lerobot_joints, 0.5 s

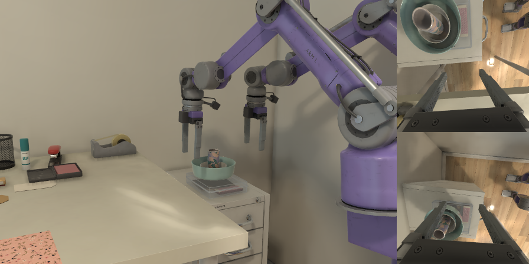R joints -19 45 112 -6 79 -71, 575 23 783, 7 -3 -100, -100 -1 -7, 80. L joints 8 43 113 -1 81 83, 573 271 779, 0 3 -100, -100 -1 0, 80. Torso joints 272. Camera -563 806 1103, 88 -43 -20, -44 -90 1
{"right_j1.pos": -19.0, "right_j2.pos": 44.9, "right_j3.pos": 111.6, "right_j4.pos": -6.1, "right_j5.pos": 78.5, "right_j6.pos": -70.6, "right_grip.pos": 100, "left_j1.pos": 7.9, "left_j2.pos": 43.0, "left_j3.pos": 113.3, "left_j4.pos": -0.8, "left_j5.pos": 81.4, "left_j6.pos": 82.7, "left_grip.pos": 100, "t1.pos": 272.3}

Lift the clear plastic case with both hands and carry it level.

{"done": true}
